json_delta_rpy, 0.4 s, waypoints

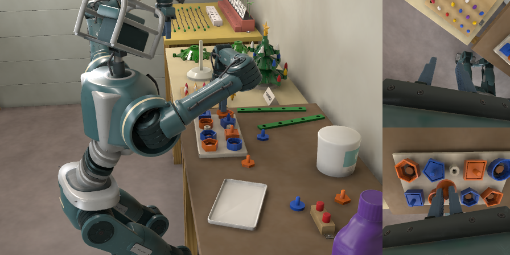R 415 14 109, 0 0 -100, -18 -98 0, 12. L 379 443 283, -1 0 -100, 0 -100 0, 40. Base. Camera -409 -1443 862, 39 81 -45, 90 -44 -1

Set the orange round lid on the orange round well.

{"right": {"position": {"x": -41.2, "y": 48.0, "z": -30.5}, "rotation": {"roll": 0.2, "pitch": 0.1, "yaw": 0.0}, "grip": 0.08}, "left": {"position": {"x": 0.1, "y": -0.1, "z": -0.3}}}
